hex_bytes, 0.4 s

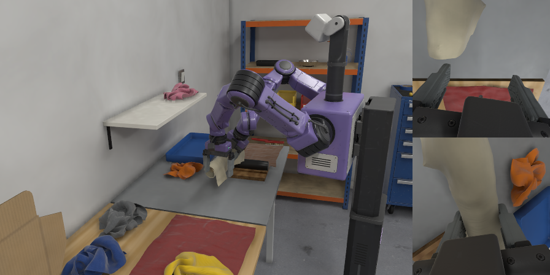R 74 597 1484, -44 87 24, -76 -50 42, 52. L 33 581 1297, 0 100 0, 88 0 -48, 94. Base. Camera 732, -1 32 95, 100 3 0

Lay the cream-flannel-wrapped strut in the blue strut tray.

8008008008008008008A7800800800800800800007800800764
